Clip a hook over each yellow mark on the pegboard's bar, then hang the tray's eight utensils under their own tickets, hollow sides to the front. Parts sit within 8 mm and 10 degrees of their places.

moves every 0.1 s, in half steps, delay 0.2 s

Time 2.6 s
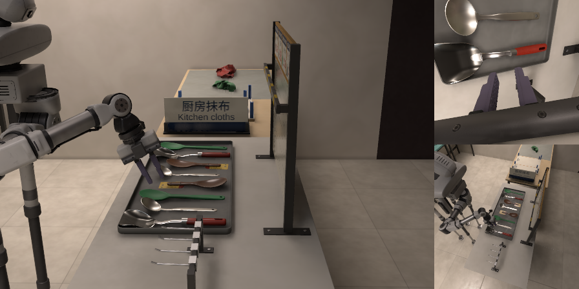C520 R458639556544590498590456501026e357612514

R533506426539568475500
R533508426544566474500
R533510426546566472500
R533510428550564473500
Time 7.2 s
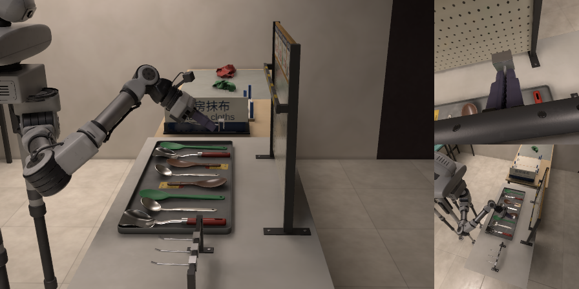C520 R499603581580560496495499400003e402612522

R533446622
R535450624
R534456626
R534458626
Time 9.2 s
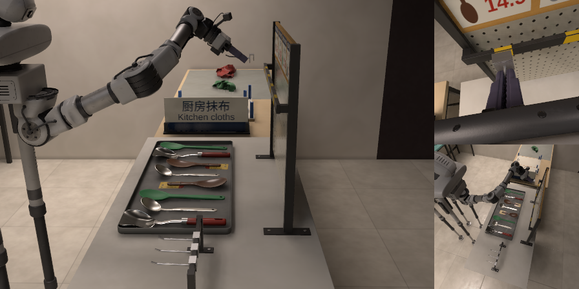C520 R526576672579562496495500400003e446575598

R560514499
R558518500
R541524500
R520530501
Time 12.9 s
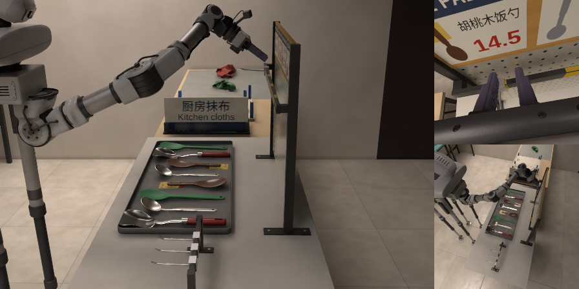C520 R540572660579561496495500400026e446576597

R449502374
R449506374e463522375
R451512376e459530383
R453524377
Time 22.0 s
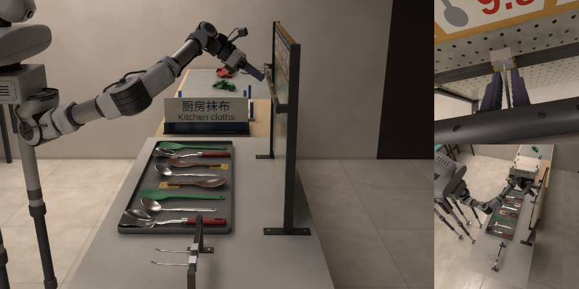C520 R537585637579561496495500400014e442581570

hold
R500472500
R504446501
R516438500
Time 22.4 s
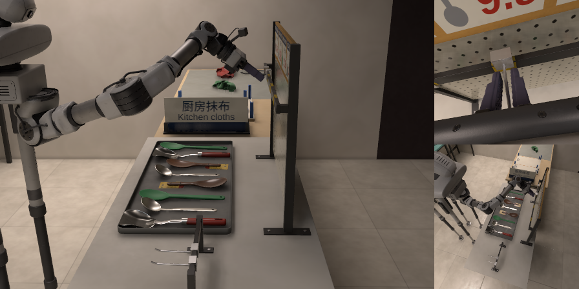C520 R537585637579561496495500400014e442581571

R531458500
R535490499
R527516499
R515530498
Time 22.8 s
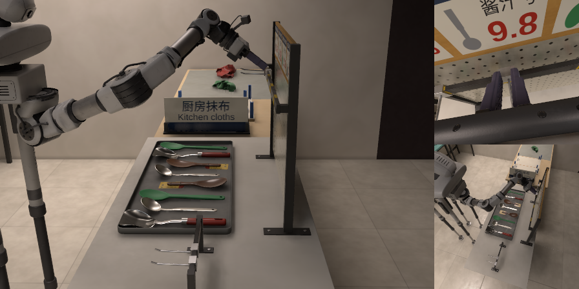C520 R541574637579562496495500400014e442577577

R506536500
R506548500
R509552498
R509544498
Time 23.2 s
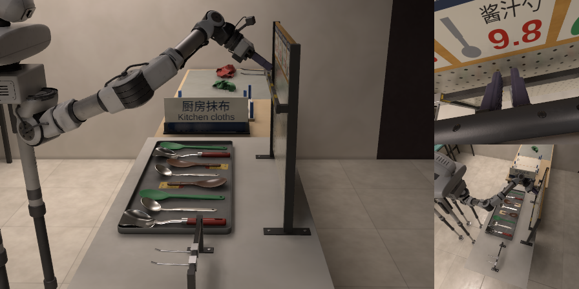C520 R543577637580560496495500400014e443579576

hold
hold
hold
R504504499
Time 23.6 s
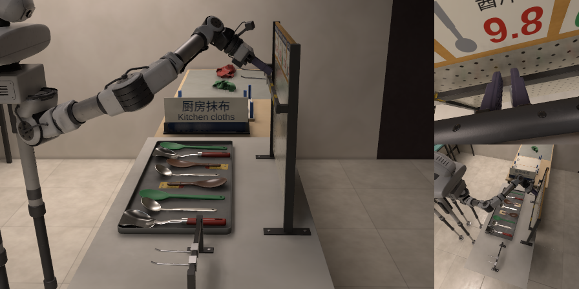C520 R543579637581559496495500400014e443580575

R500478492500500508512
R486462466
R464456429
R450472397e459502409
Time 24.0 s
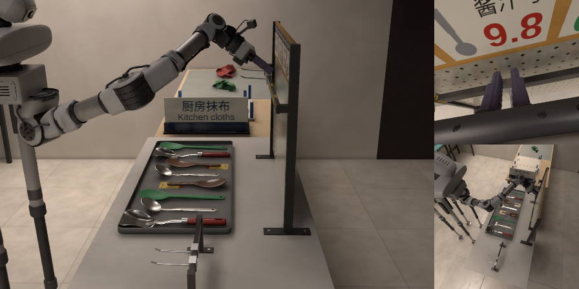C520 R543576635579562496495500400014e442578575

R448492380e450516395
R447504373
R443506372
R443516374
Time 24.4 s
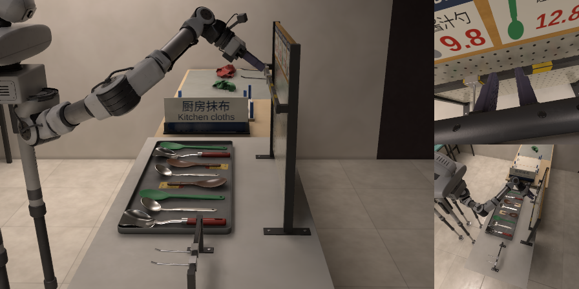C520 R532573612579562496495500400026e432579555

R447530375
R450548380500500500500
R451560385
R452570389
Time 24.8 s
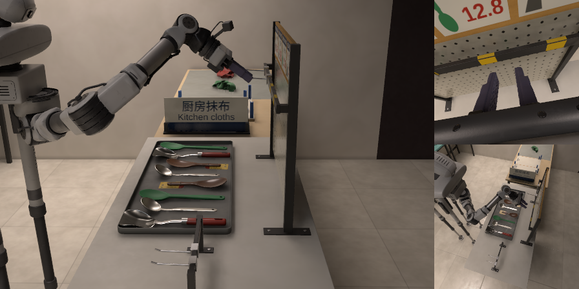C520 R521578587579561496495500400026e417587536

R453576393500500500500e421580437
R454578396e420582447
R454578394
R453578393
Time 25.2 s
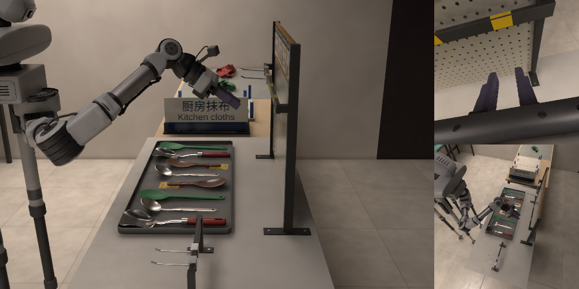C520 R511593565579561496495500400026e401603522

R453578393500500500500
R454578396
R454578394
R454578394500500500500
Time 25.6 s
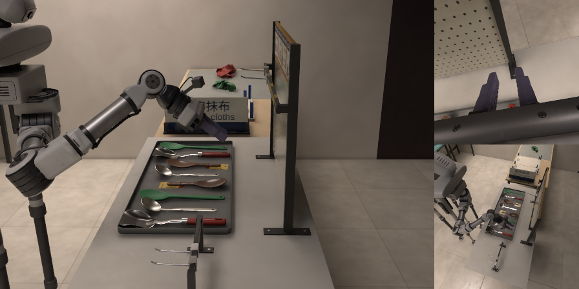C520 R502608543580560496496500400026e383619516

R453578393
R454578396500502498500
R452576395
R452578395498500500500
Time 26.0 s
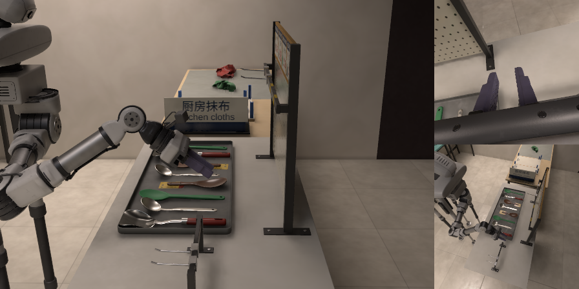C520 R493624522580560496495500400026e367633517

R453576393498500500500
R456576396
R456572402
R466558421
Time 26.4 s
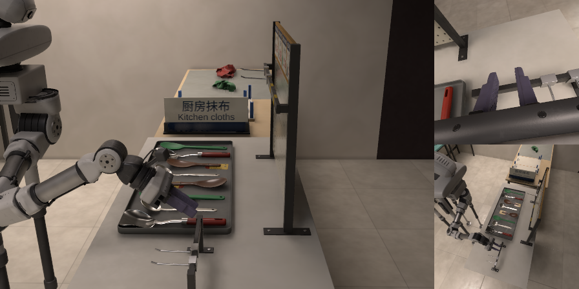C520 R483639501581559496495500400026e356644520

R475542444
R487522470
hold
hold
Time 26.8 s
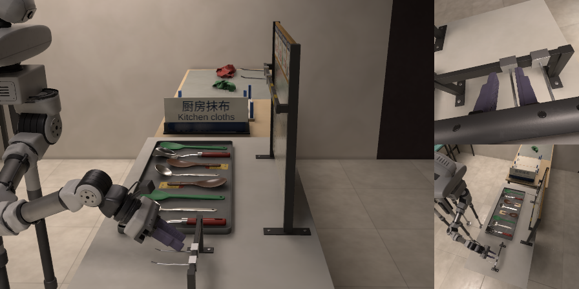C520 R478649488581559496495500400026e353648522

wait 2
R506512501
R512522501
R516528500
R515526500500500500474
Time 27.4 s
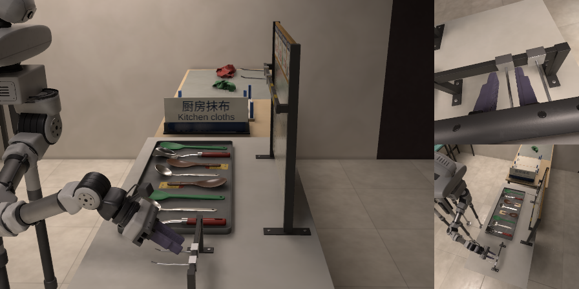C520 R478650488581559496495500400026e353649522

R508518500
R504508501
hold
hold
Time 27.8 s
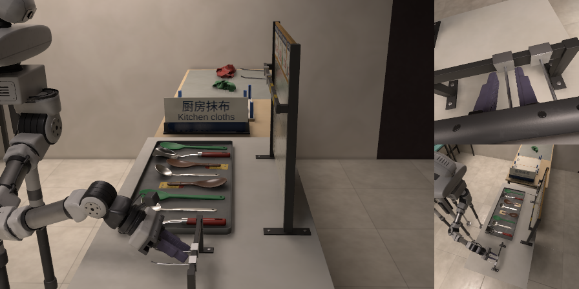C520 R481654488581559496495500400026e355651523

R500500500
hold
hold
hold
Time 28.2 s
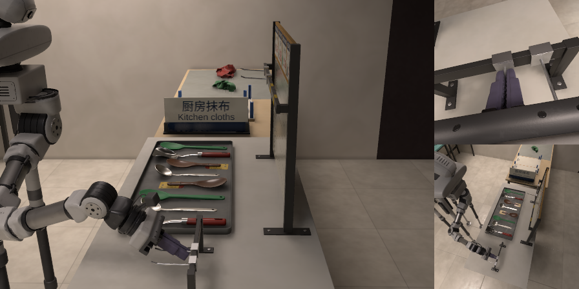C520 R481654488581559496495500400003e355651523

hold
R500474500
R500446500
R504418509
R509410523
R518408552
R526416577
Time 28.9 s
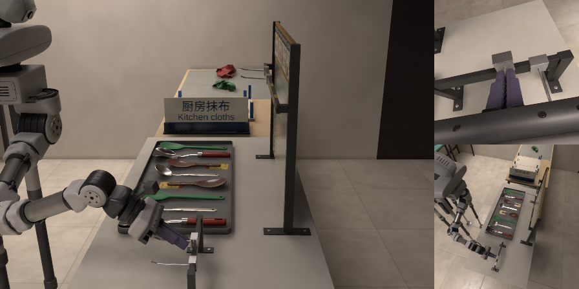C520 R481643490581559496495500400003e356643520

R532420595
R533424599
R534426601
R534426601
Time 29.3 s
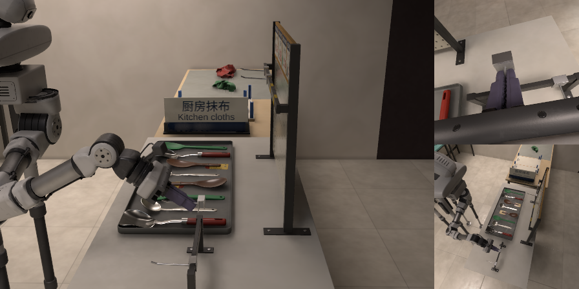C520 R486626505580559496495500400003e361633516

R534426601
R534428601
R536430604
R535432606501498502500
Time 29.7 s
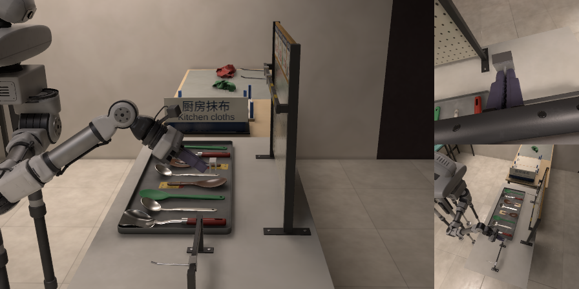C520 R493611526580559496495500400003e371621515

R537434606
R537436606
R539442609
R541446609
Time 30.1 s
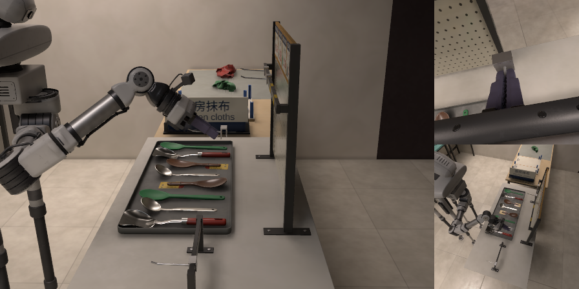C520 R501597547580560496496500400003e386607517

R542450612500500500500
R544454612
R544458614
R544462614500500500500
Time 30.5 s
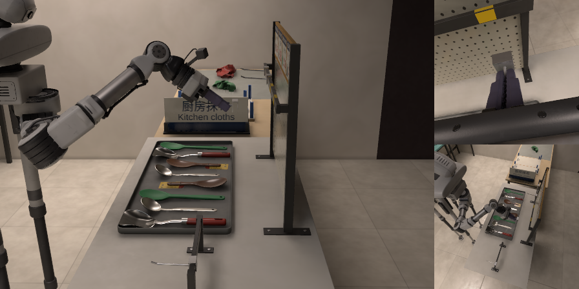C520 R509587569579561496495500400003e402594525

R544466612500500502500
R541470607
R534478585
R522486559
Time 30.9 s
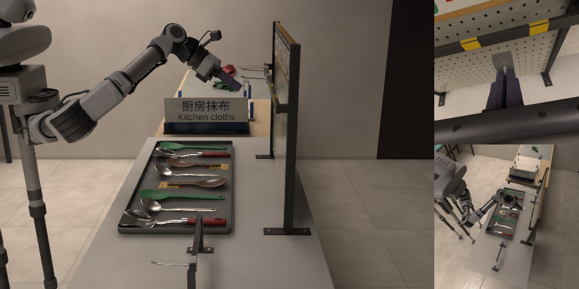C520 R518579592579562496495500400003e418583538

R512492528
R504496509
hold
R500500500
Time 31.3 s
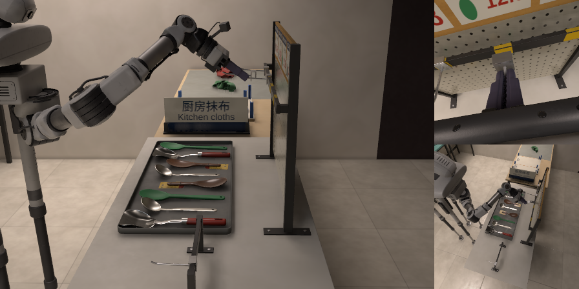C520 R522577603579561496495500400003e422580544

hold
R513502499
R535504499
R556508500
R565512498
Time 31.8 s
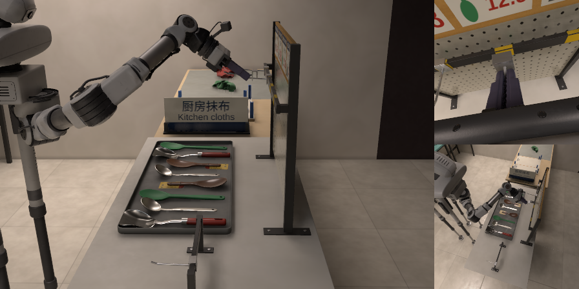C520 R525577603579561496495500400003e424580545

R552516499
R532526498
R513530499
R502528500
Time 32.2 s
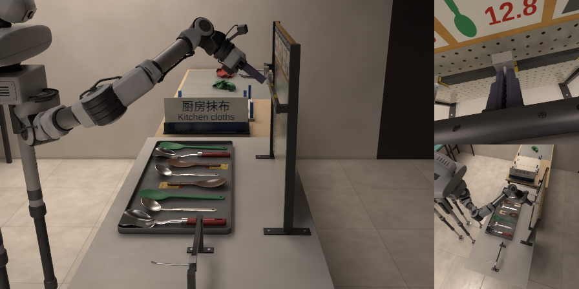C520 R535580602579562496495500400003e429582549

R500520500500500500511
R500514500
hold
hold
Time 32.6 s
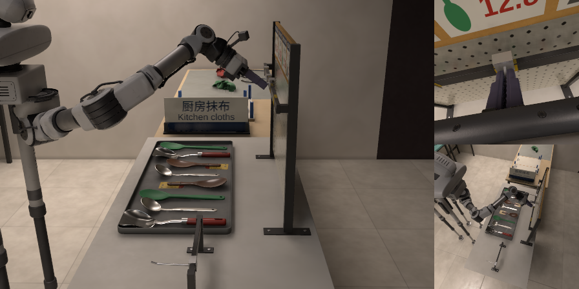C520 R536584602579561496495500400009e428584548

hold
hold
R500500500
hold
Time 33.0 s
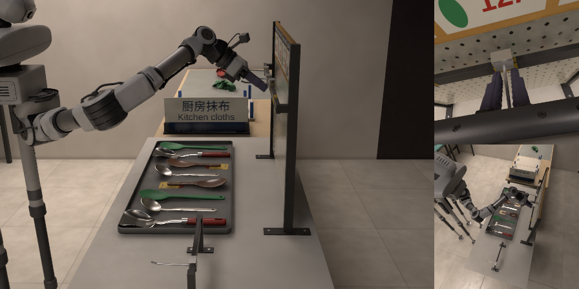C520 R536585602579561496495500400014e429584548

hold
R500472500
R502448499
R516440500
R529456499
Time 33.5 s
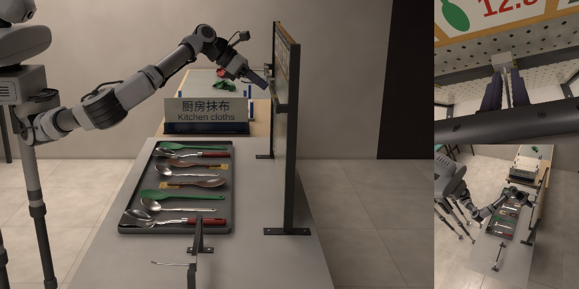C520 R536580602579561496495500400014e429582549

R532486498
R523514498
R513530499
R506536500
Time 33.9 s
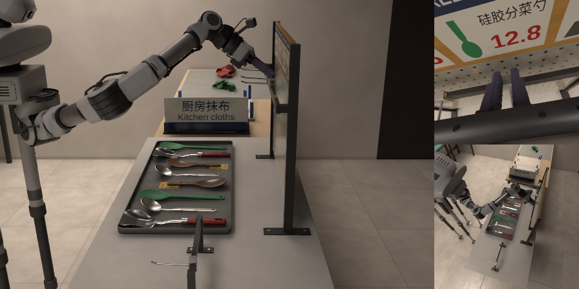C520 R541576602579562496495500400014e431580554

R506544500
R509548498
R507538498
hold
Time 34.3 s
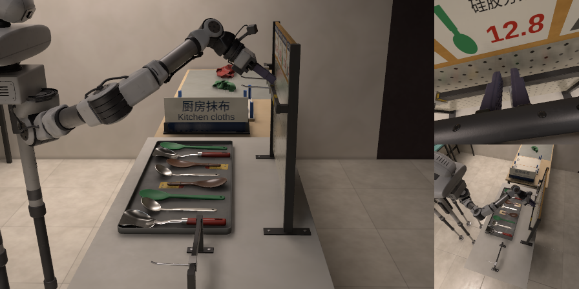C520 R542579602580560496496500400014e432582552

hold
hold
R505504497
R500480492500502508512e505488512
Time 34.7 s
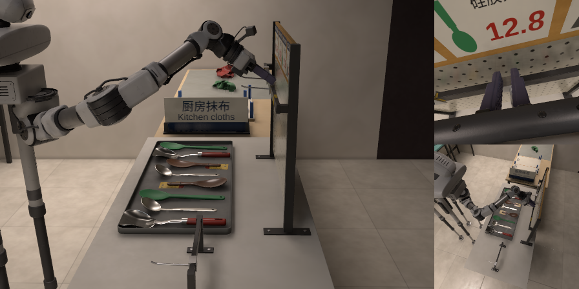C520 R542579602581559497496500400014e431583552

R485462467
R463456435
R446472402
R442492385
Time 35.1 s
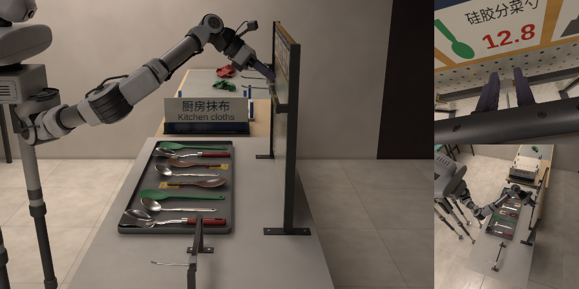C520 R539574596579561496495500400026e429581550

R441508380
R439512380
R439526382
R442542386
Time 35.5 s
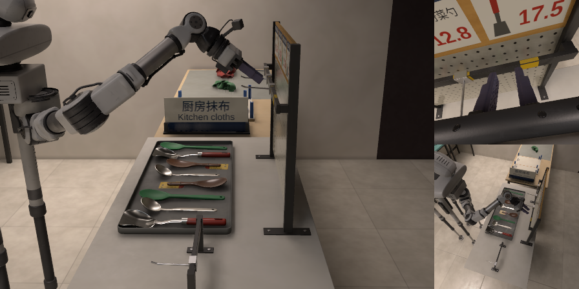C520 R527574572579561496495500400026e414585534

R447560392500500500500
R449574399
R451582401e428580457
R450582403500500500500
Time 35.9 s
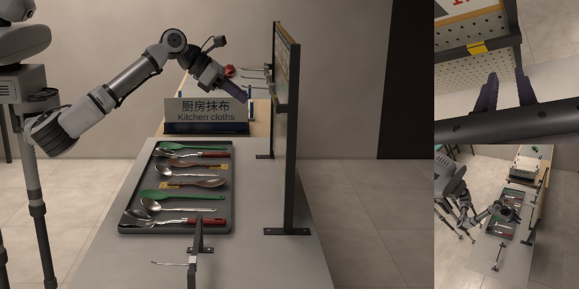C520 R515585550579561496495500400026e398597522

R450582403
R450582403
R452584403500500498500
R452584403
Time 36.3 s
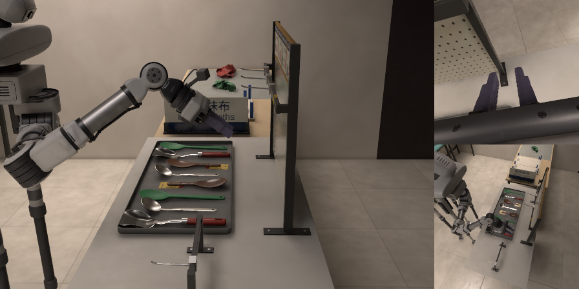C520 R505601530579561496495500400026e383613516

R452584403
R450582403
R450582405
R450584405498500500500
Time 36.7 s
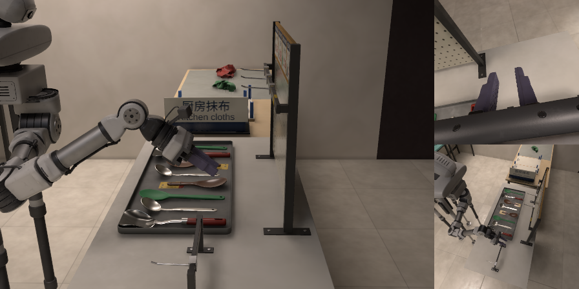C520 R495618511580560496495500400026e370627515

R452584403
R452582403
R452582405
R453578410
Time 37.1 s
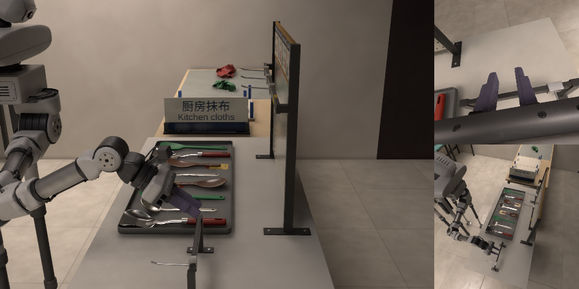C520 R485635491580559496496500400026e360638518

R464562429500500498500
R473542450
R488522474
hold
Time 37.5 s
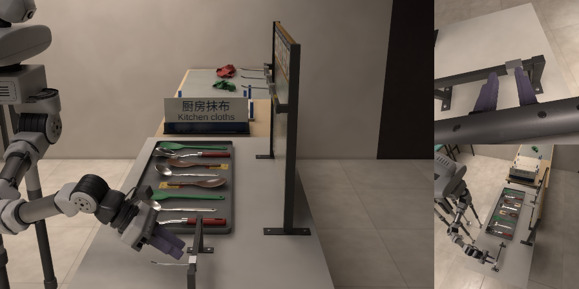C520 R478648477581558497496500400026e356645520

R500500500
hold
hold
R506512500
R512522501
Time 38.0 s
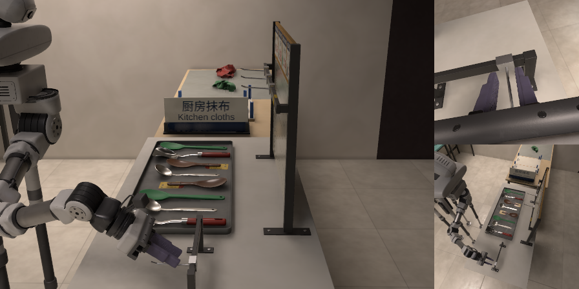C520 R477649475581559496496500400026e356645521

R516530502
R515526500500500500474
R509518498
R504508499
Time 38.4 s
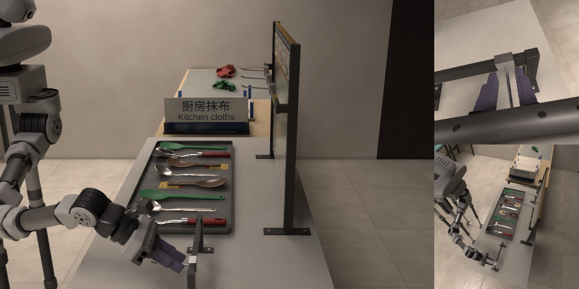C520 R480653476581559497496500400026e358647521

R500502500
hold
hold
hold
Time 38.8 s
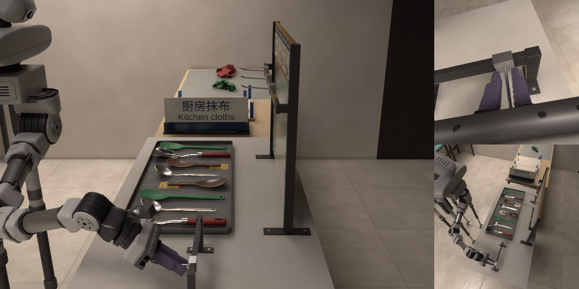C520 R480654475581559496496500400004e358648521

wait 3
R500472500
R501442502
R505412512
R512402526
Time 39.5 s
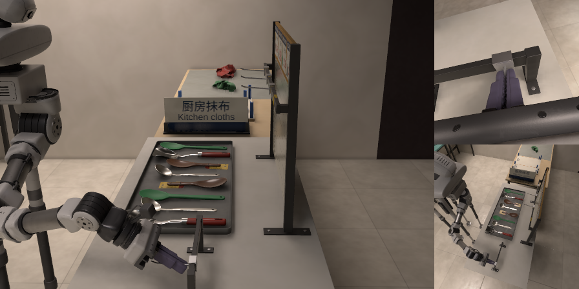C520 R480651475581559496496500400003e359645520

R522400553
R532404578
R538408594
R540410597500500502500
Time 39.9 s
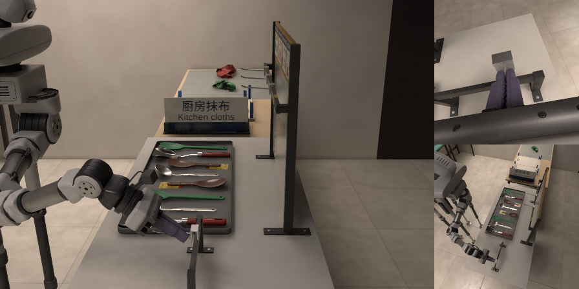C520 R483632483581559496496500400003e361635517

R539412598
R539412598
R541414601
R543418601
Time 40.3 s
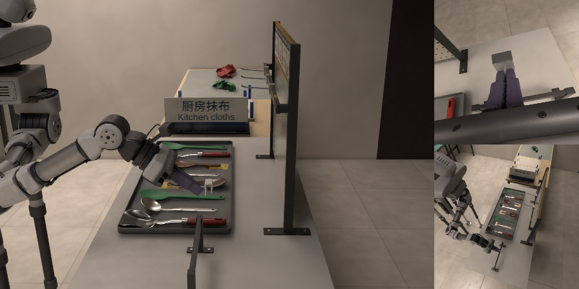C520 R491614502580560496495499400003e367623515

R545422602502500500500
R546426604
R549430609
R550436612e577440521
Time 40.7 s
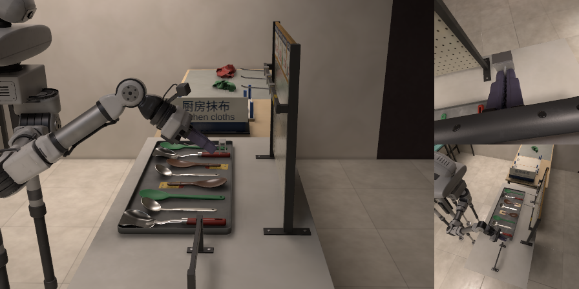C520 R500598523580560496495500400003e379609515

R552442612500498502500
R552446612
R552452612
R551458608500500500500
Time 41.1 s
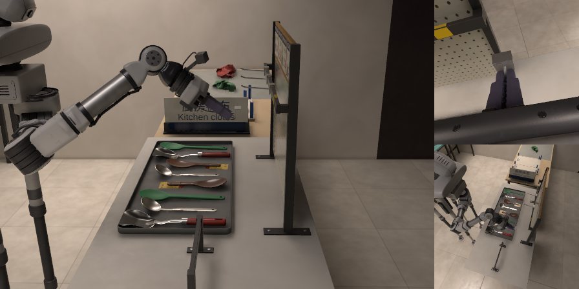C520 R510585545579561496496500400003e394596521

R542470589
R530480561
R515488531
hold
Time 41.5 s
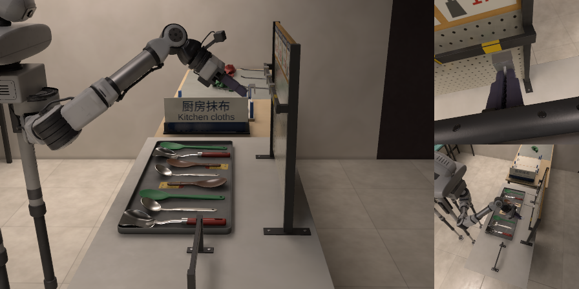C520 R519578565579561496496500400003e407587529

hold
hold
R523502500
R546504499
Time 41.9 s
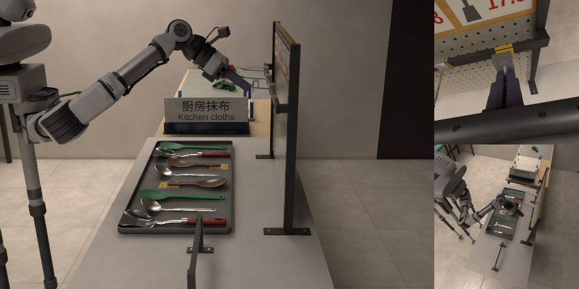C520 R521577568579561496496500400003e408587529

R562510499
R561512497500502500500
R542520498
R519528499
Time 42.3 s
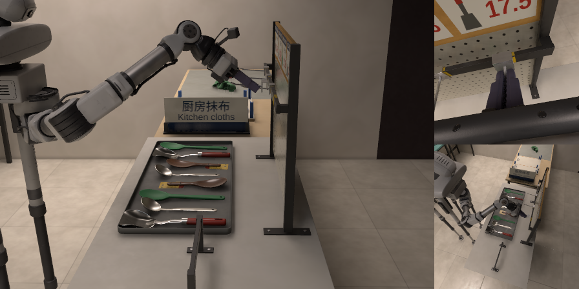C520 R530578568579562497496500400003e415586534

R504530499
R500524498500500500511
R500516500
hold
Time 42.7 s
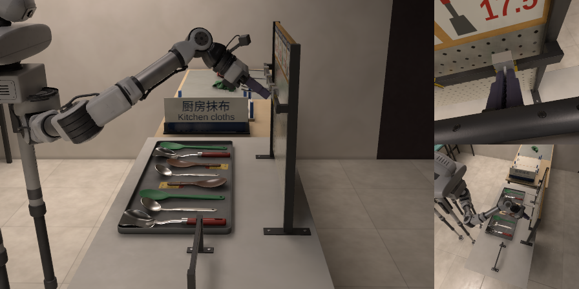C520 R534583567579561496495500400003e416589534

hold
hold
hold
hold
